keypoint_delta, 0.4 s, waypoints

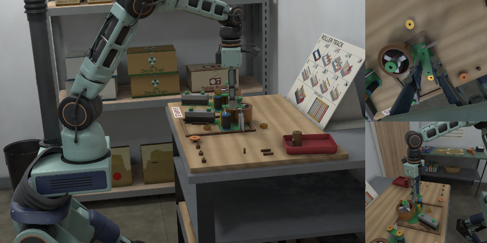R 141 495 1728, 0 100 0, -12 0 -99, 22. Base. Camera 614, -2 31 95, 100 5 0

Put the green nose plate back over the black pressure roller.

R500517499499501493501500508 B500500500
